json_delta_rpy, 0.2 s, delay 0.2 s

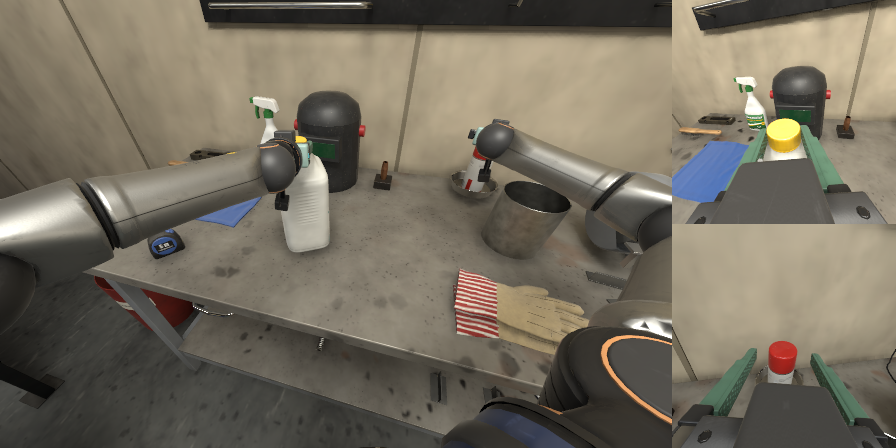R 486 -741 1132, 49 -83 -27, -86 -51 0, 79. L 629 -236 1161, 83 -49 -26, -51 -86 0, 46. Camera 114 -42 1390, 66 -38 -64, -50 -87 0

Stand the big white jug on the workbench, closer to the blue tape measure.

{"left": {"position": {"x": -0.1, "y": -0.3, "z": 13.6}, "grip": 0.46}}
